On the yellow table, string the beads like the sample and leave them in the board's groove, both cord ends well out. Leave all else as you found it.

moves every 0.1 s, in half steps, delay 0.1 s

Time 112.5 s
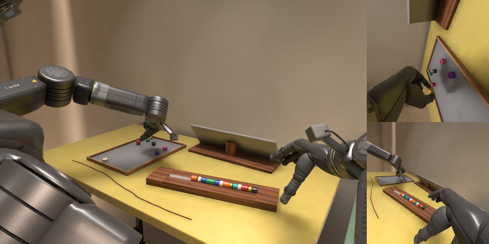C516 R552567382454581536511465593096t515488623i521606624m504606625r487607622l472604602e538573284 L462584496439573531455501411006t515469625i515440626m506456571r490460563l478461557e406525439

L549490408472496442500e459494512
L549492408472496442500e462500512
L549494408472496442500e462508512
L549496408472496442500e462518512
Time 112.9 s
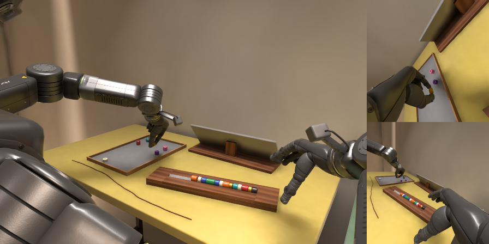C516 R552567382454581536511465593096t515488623i521606624m504606625r487607622l472604602e538573284 L473583477470594515457501410006t515469625i515440626m506456571r490460563l478461557e398523442

L547498409472496442500
L549500408471498441500
L549502408471498444500
L549506408471498444500e480544506
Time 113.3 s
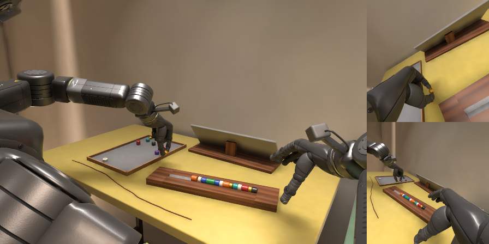C516 R552567382454581536511465593096t515488623i521606624m504606625r487607622l472604602e538573284 L485583458509600497460501408006t515469625i515440626m506456571r490460563l478461557e391528444

L549516410473496445500
L548526417475496449500
L541532434481498459500
L531532451486500473500
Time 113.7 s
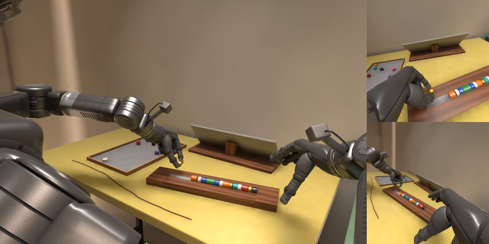C516 R552567382454581536511465593096t515488623i521606624m504606625r487607622l472604602e538573284 L497586440544588481462499408006t515469625i515440626m506456571r490460563l478461557e388539445

L517522473492500486500
L506512490
L504504498499500497500
L508504495
